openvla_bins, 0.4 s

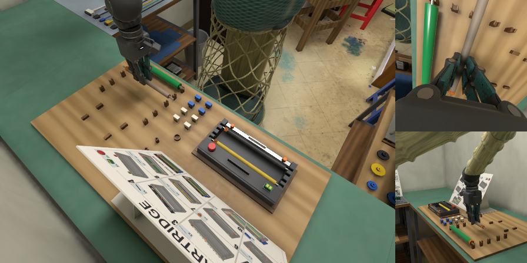R -189 -190 690, -4 55 83, -63 63 -45, 15. Camera 585, 1 -52 -85

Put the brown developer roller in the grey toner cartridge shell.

185 165 105 109 114 137 19
